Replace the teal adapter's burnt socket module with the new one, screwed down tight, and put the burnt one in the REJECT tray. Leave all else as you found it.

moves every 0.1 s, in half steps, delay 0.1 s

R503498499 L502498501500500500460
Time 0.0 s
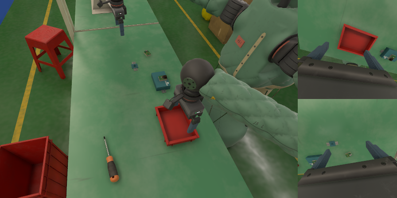C552 R459631479500600500466500594110e521593588 L532632333500600500466500594110e639594267

L492498497500494500460
L478496490500486500460
L461496483500478500473
L448498476500468500500
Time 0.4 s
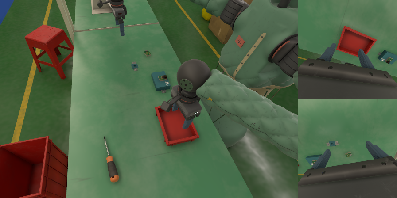C552 R459631479500600500466500594110e521593588 L527632331500600500457500590065e635594268

R502496501 L441498473499464502500
R502496501 L441498473499464502500e453496516
L442498475500466500500e451494517
L441496473500464500500e450494519
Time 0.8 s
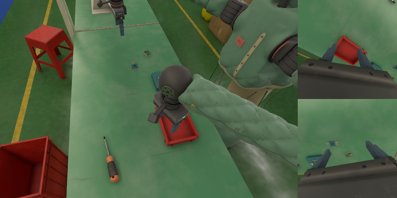C552 R459631479500600500466500594110e521593588 L514633325501600500435500576065e627593271

L439496472499464502500e446496521
L441496473499464502500e449498521
L442498475499464502500e448498522
L441500473499464502500e447500524
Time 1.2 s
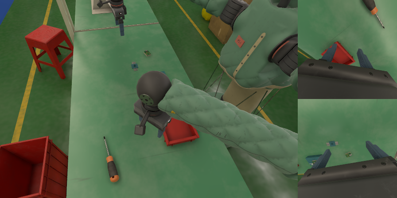C552 R459631479500600500466500594110e521593588 L502632320500600500418500558065e620592274

L441504473499466502500e443502526
L442510475499466502500
L445516474500464500500
L447524475500464500500
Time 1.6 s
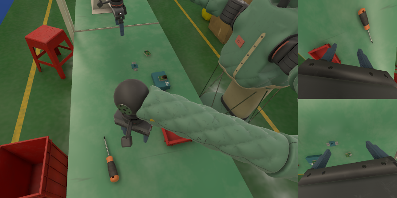C552 R459631479500600500466500594110e521593588 L487635313501600500405501530065e608592280

L448530476499464502500
L454536478499464502500e453516526
L460542480499464502500e454520524
L463546484499464502500e457524524
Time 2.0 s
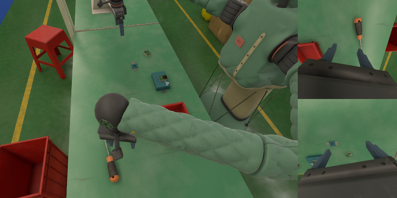C552 R459631479500600500466500594110e521593588 L476643308501600500400501503065e601594284

L465552483499464502500e457528524
L469556486499466502500e460530523
L475556487500466500500
L476552488500466500500
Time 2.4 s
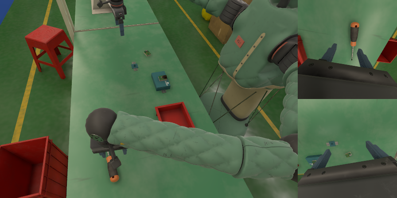C552 R459631479500600500466500594110e521593588 L468656305501600500403501476065e594599287

L482542490499474502500
L490528493501482503500
L495514497501490503500
L498504499500496500500
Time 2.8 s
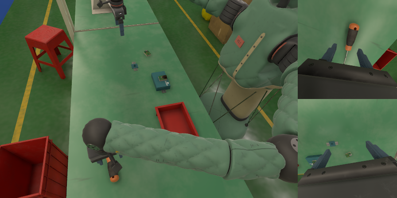C552 R459631479500600500466500594110e521593588 L465663304500600500408500462065e592603288

hold
L503496499
hold
hold
hold
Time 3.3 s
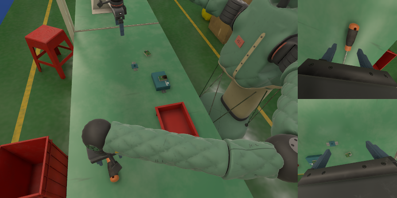C552 R459631479500600500466500594110e521593588 L465663304500600500408500462065e592603288

L504494501
hold
hold
hold
L500516490
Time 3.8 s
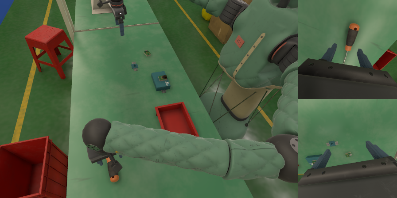C552 R459631479500600500466500594110e521593588 L465663304500600500408500462065e592603288

L496534481500502500500
L497550483e478526514
L500552493500502500500
L504540498
